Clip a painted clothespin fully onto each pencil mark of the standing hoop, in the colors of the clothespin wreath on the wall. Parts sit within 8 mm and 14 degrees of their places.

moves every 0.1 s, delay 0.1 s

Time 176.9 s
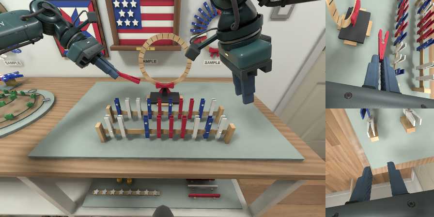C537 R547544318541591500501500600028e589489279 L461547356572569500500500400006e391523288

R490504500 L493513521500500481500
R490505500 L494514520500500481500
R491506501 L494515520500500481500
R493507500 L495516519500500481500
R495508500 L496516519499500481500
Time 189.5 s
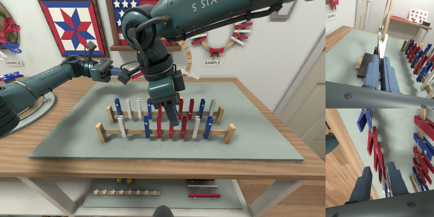C537 R508561318530595499502501600028e556487288 L467552378599510500500500400006e406547302

R500500500500500500472 L502499499500500500523
hold
hold
hold
hold
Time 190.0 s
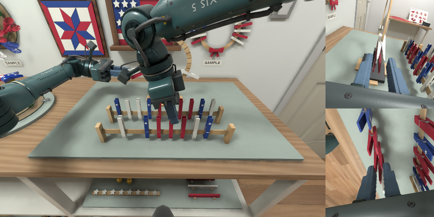C537 R508561318530595499502501600011e556487288 L467552377599510500500500400029e406546302

R500500500
R500497500 L498501500500500501500
R500480501500500501500 L485503496500500503500
R502463502500500504500 L474504491500500506500
R507463507500500510500 L481502480500500511500
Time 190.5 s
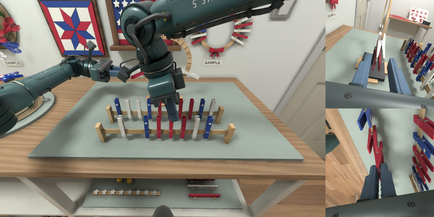C537 R508558318529596499502501600006e557487287 L465552377599512500500500400029e405546301

R514474514500500516500e537499494 L500499470500501516500
R518483519500500519500 L513497467500501519500
R519486520501500520500 L519497469500500519500
R519489521501500519500 L522497471500500518500
R519491522500500519500 L524497472500500518500
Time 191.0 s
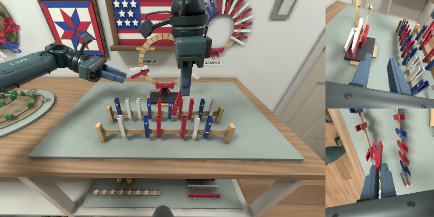C537 R515544325502600499501501600006e576487284 L465552363592539500500500400029e391537292

R519492523500500519500 L526497474500500518500
R520494524501500520500 L527498475500500519500
R519495524501500520500 L528498476500501519500
R519496524500500520500e527523499 L528498477500501518500e518468503
R519498524500500519500 L529499477500500518500
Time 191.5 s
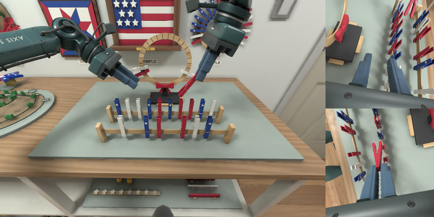C537 R525541337466594500501501600006e595499285 L479551350574567500500500400029e393523290

R519499524501500519500 L529499478500500518500
R518501524501500520500 L530499479500500518500
R518502525500500520500 L530499479500500518500
R517504525500500520500 L530500479501500519500
R516506525501500520500 L530500480501501519500
